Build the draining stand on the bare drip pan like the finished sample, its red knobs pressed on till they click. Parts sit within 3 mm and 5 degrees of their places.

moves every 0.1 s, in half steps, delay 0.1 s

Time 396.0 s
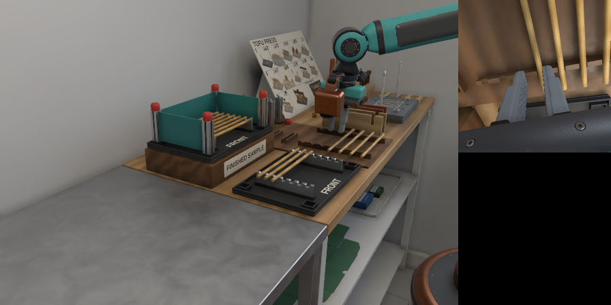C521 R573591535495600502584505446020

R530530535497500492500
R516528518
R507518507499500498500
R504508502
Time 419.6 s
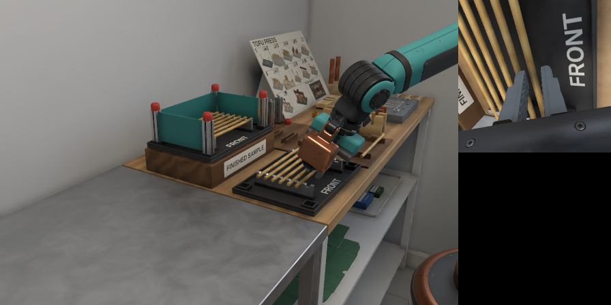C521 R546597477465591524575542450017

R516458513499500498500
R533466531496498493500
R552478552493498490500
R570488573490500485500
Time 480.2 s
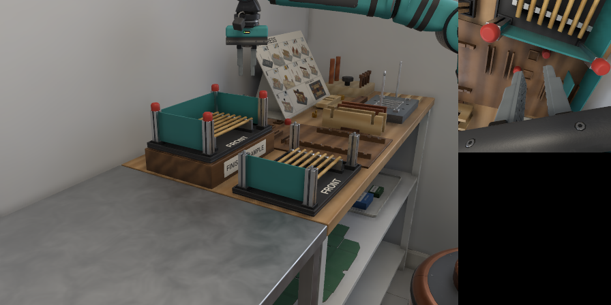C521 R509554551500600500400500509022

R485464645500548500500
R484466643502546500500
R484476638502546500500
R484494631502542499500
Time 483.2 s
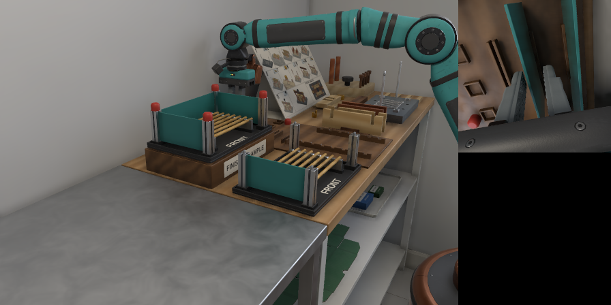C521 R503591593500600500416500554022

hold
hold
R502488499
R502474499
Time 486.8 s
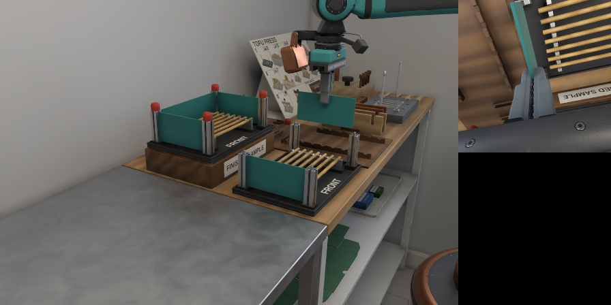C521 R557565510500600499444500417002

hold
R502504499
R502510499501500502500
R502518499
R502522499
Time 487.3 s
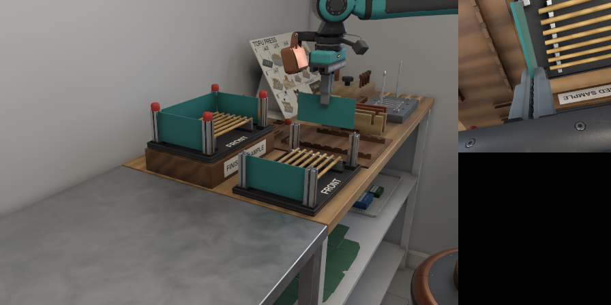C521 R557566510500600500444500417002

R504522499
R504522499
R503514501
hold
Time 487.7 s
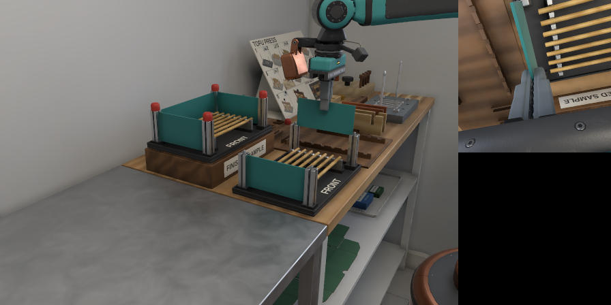C521 R557570510500600500444500417002

hold
hold
hold
R504510499
R503524501
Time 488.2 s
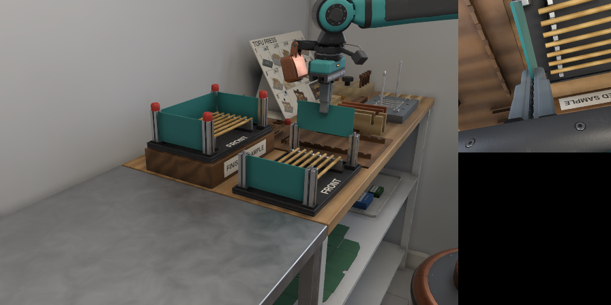C521 R557571510500600500444500417002

R503544501
R503558501
R502566499
R504568499
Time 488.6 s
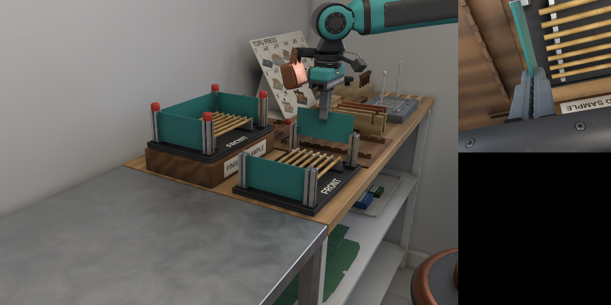C521 R557576510500600500444500417002

R502558499
R503544501
R503526501
hold
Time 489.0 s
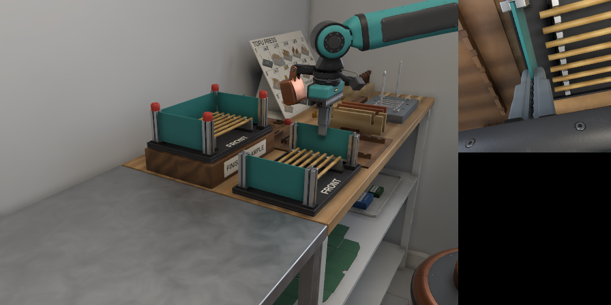C521 R557586510500600500444500417002

hold
hold
R502500499500500500512
hold
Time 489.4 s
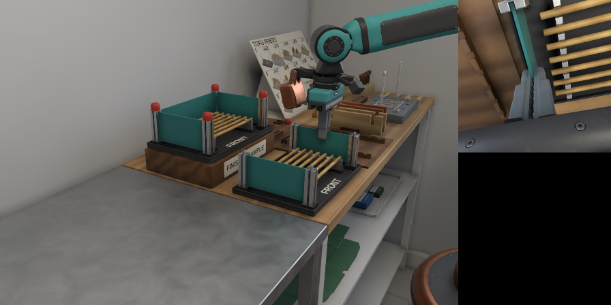C521 R557588510500600500444500417002

hold
hold
R503494501
R503480501
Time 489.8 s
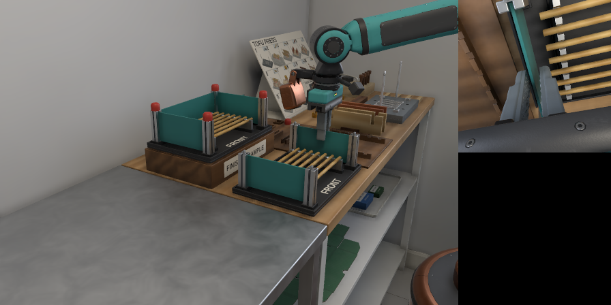C521 R557588510500600500444500417014

R503460501
R499434506500496500500
R492414513502492499514
R480414531502484499500
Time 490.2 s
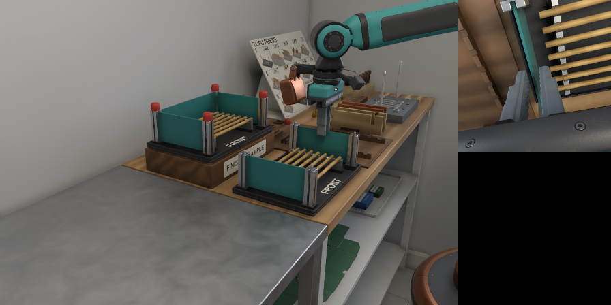C521 R557584510500600500444500417014

R464428547502474499500
R448454568502464499500
R437476583502456499500
R432488591503452501500
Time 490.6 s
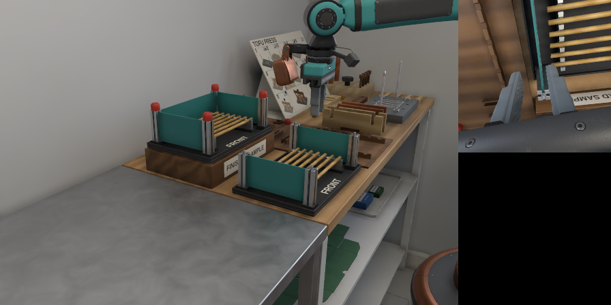C521 R552572516500600501454501411028

R428496595504448500500
R428496594504448501500
R428498596504448501500
R428498595504448499500
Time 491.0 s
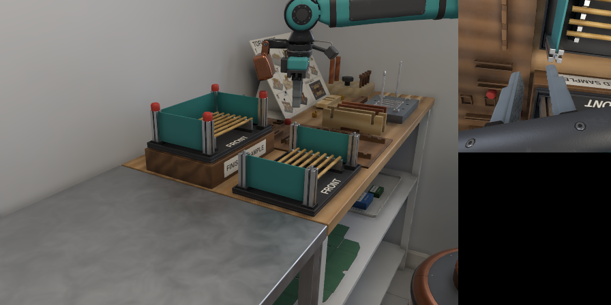C521 R541571530500600502480502402028

R426498595504448499500
R426498595504448500500
R425498596504450502500
R426498597504450502500
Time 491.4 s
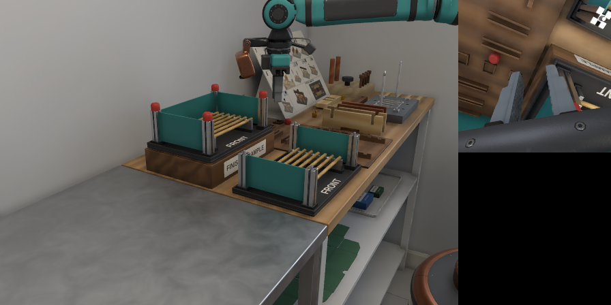C521 R529571545500600504508504400028

R427496594504448503500
R426498595504448501500
R427498595504448501500
R427498594504448501500
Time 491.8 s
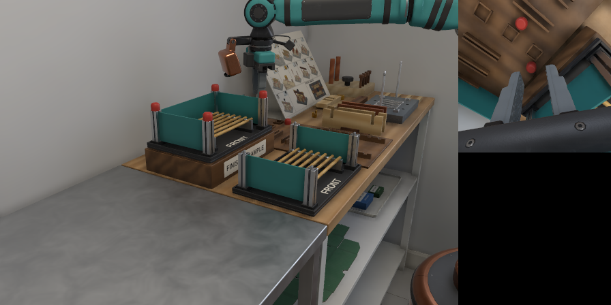C521 R517571560498600505535506406028

R427498594503448503500
R426496594503448504500
R426498593503450502500
R428502594503450502500
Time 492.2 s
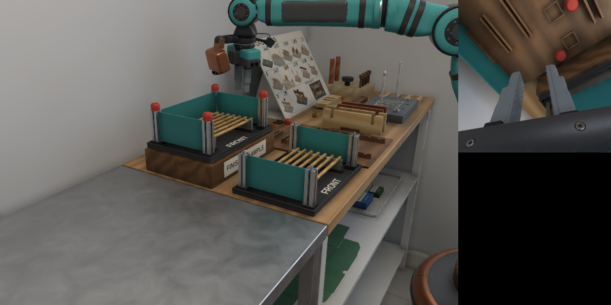C521 R505571575495600506559507420028

R430508588503452503500
R443526576501458501500
R456544558501468501500
R471552538501480502500
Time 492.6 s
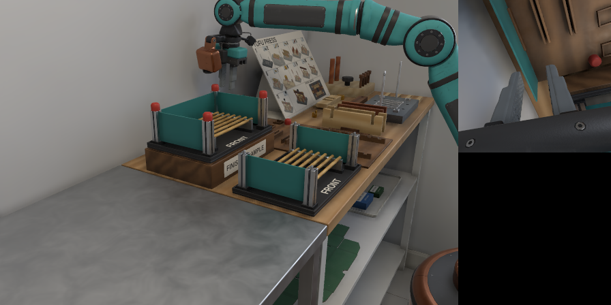C521 R494573589493600506578509438028

R486546522
R495530511
R502514503500498500500
R503504501
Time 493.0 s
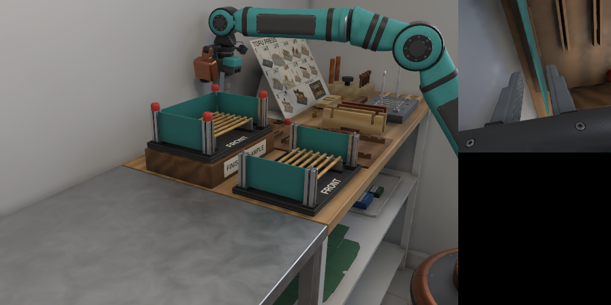C521 R490580593492600505583509445028

hold
hold
hold
R502508499
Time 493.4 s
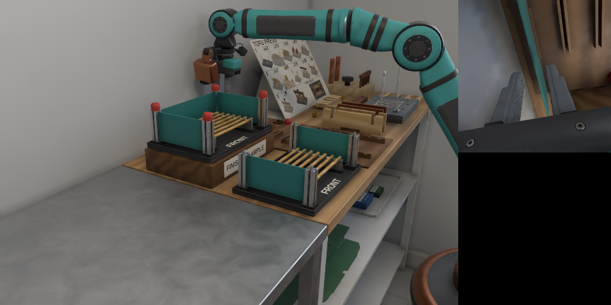C521 R490581594492600505584509446028

R503520501
R503534501501500502500
R503542501
R503538501
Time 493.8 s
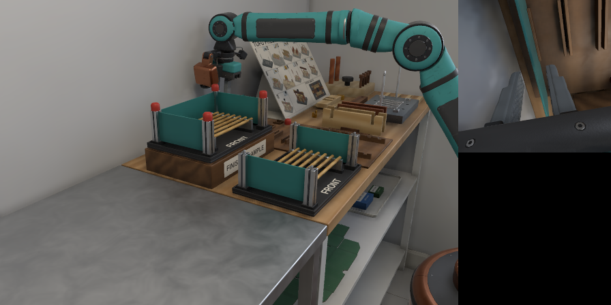C521 R490585594492600505583509446028

R504532499
R503520501
hold
hold
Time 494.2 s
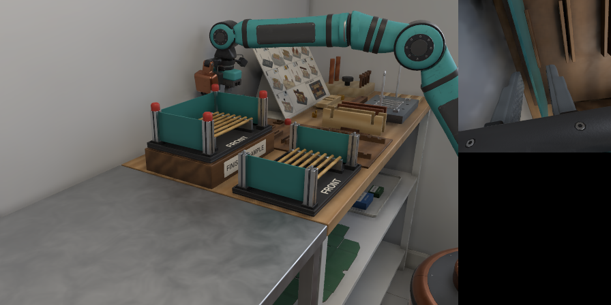C521 R490590594492600506583510446028

hold
R502496499500500500472
hold
hold
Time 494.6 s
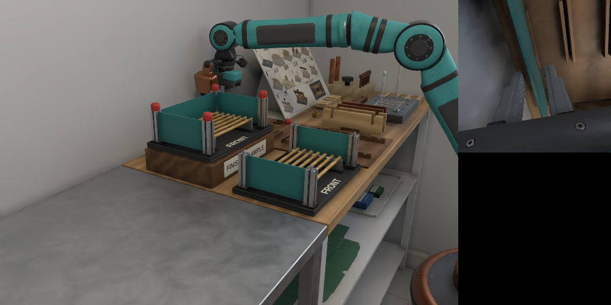C521 R490591594492600506583510446013

hold
R503488501
R503472501
R503444501
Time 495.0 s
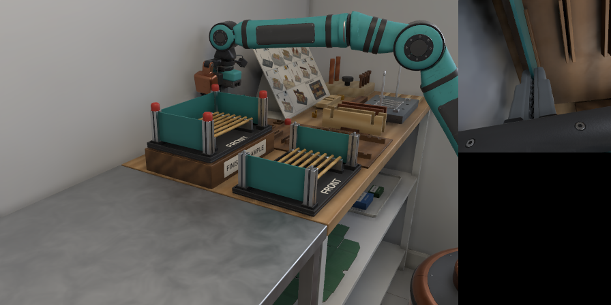C521 R490590593492600505584510446002

R503412501
R503384501
R504364499
R504354499
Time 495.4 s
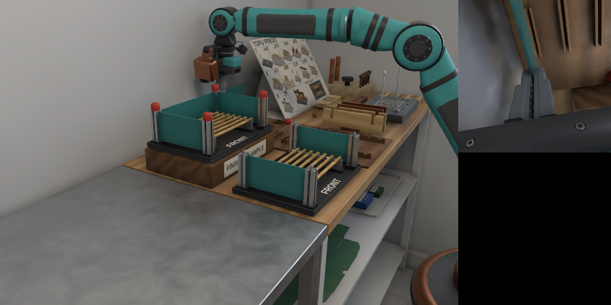C521 R490577594492600506583510446002

R503350501
R503348498
R506348494
R510360479
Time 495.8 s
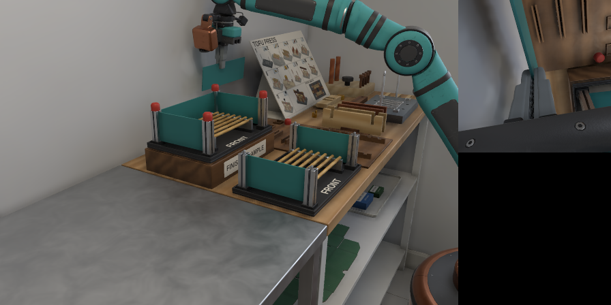C521 R490555594492600505583510446002

R516376459499500498500
R524404430
R531436401
R540466378498500497500
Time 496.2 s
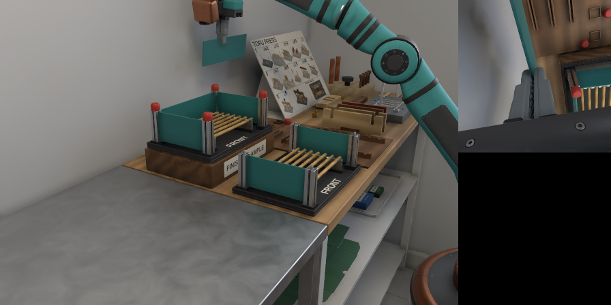C521 R492536587492600505583509446002

R545488363
R544504359498500497500
R543510357496500498500
R543512357496500498500
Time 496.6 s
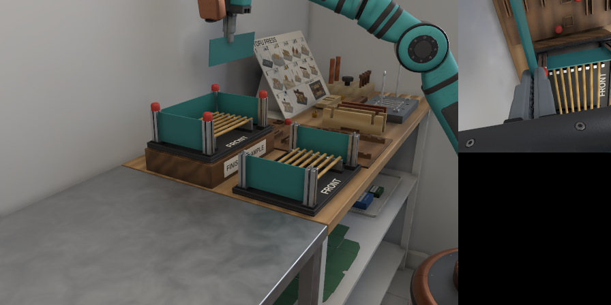C521 R498535566494600505584508446002

R543512357496502498500
R546512358498502497500
R546512358498502497500
R545512358498500497500
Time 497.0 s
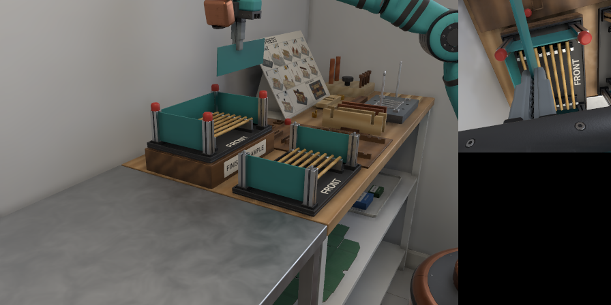C521 R504537544496600503583505445002

R545512358496500498500
R543510356496500498500
R544512356
R544514357498500497500
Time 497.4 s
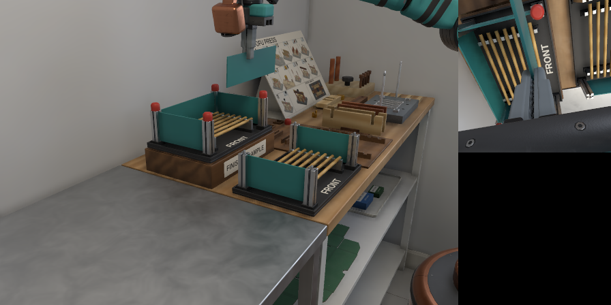C521 R510540522497600502583504445002

R546520359498500497500
R542536369497500495500
R536560385
R529582411
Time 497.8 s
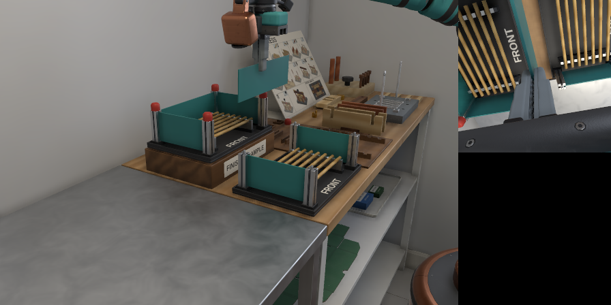C521 R517544500499600501583501445002

R519600439
R514596464
R509578484
R506552494
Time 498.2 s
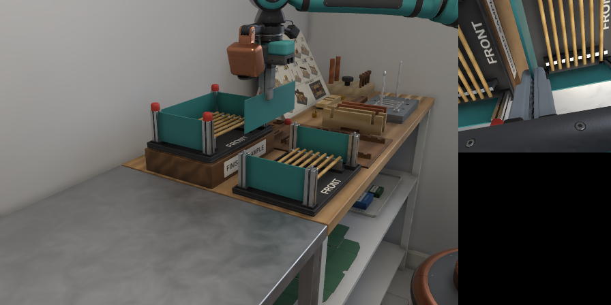C521 R519559490500600500583500444002

hold
hold
hold
hold
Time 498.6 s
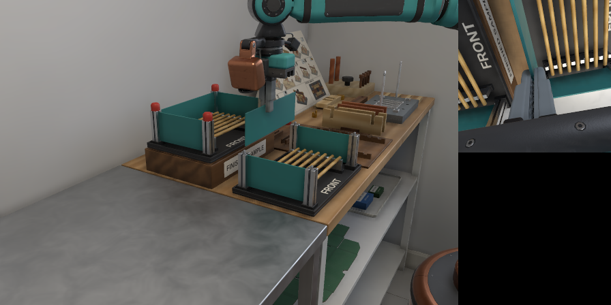C521 R519564490500600500583500445002

R504496499500502500500
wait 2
R503496501500500500500
hold
R503498501
R503504501
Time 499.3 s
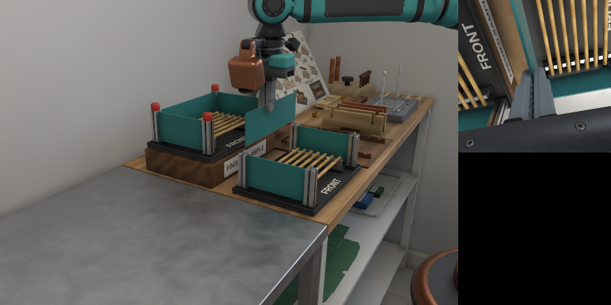C521 R520564490500600500583500444002

R503510501
R503516501
R503520501
R503522501
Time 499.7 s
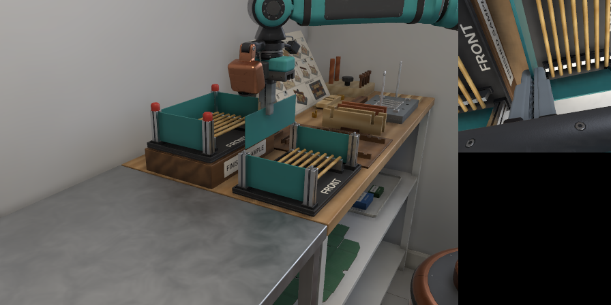C521 R520566490500600500583500444002

R503522501
R503516501
hold
hold
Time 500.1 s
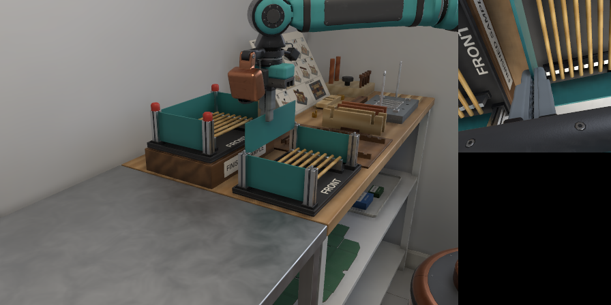C521 R520570490500600500583500444002

hold
hold
R504508499
R504524499
R502542499
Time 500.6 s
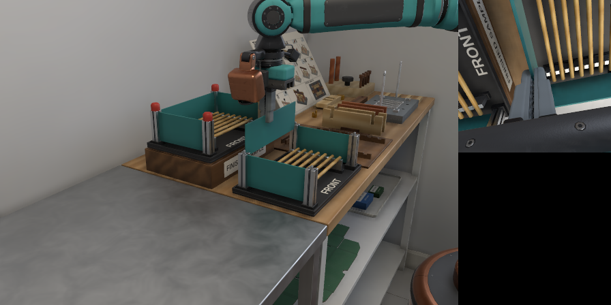C521 R520571490500600500583500444002

R502556499
R502564499
R503566501
R503558501
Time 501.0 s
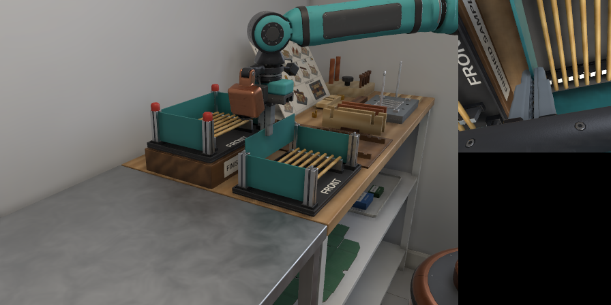C521 R519580490500600500583500444002

R503544501
R503526501
hold
hold
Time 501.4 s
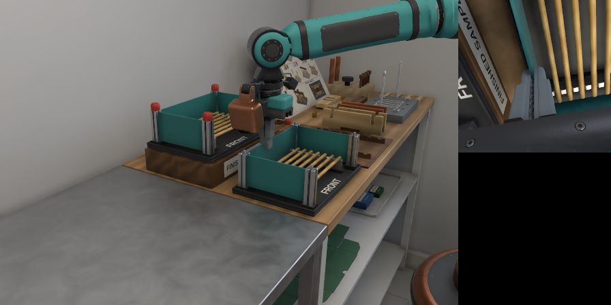C521 R520587490500600500583500444002

hold
R503500501500500500512
hold
hold
hold
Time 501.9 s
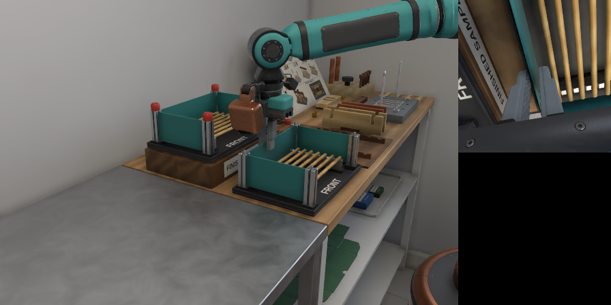C521 R520587490500600500583500444014

R504494499
R502480499
R502460499
R502426499
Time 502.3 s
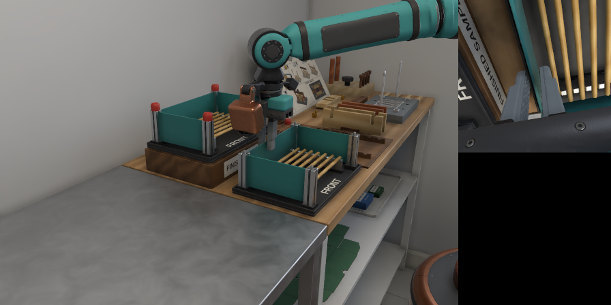C521 R520587490500600500583500444014

R503396501
R504372507
R503362515502500499522
R501374538503500498500
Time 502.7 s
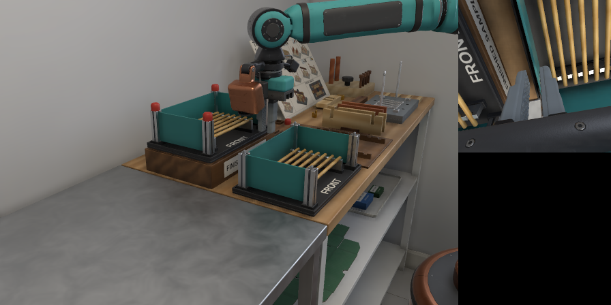C521 R520574490500600500583500444014

R500396565507500496500
R498432600508500494500
R496462626512500492500
R497488642513500491500
